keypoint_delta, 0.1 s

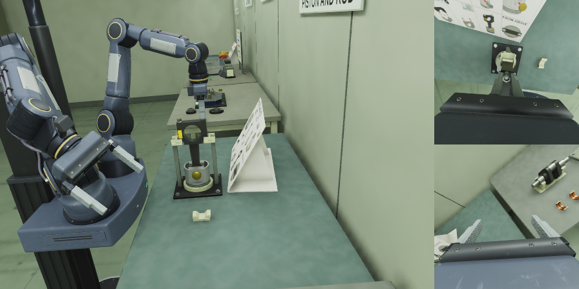R -226 306 568, 74 66 -17, -45 29 -85, 110. L -80 328 1122, 0 100 0, 7 0 -100, 15. Base. Camera 631, -3 37 93, 100 8 0

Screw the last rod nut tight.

R500500500 L500500500490501517511501484 B500500500
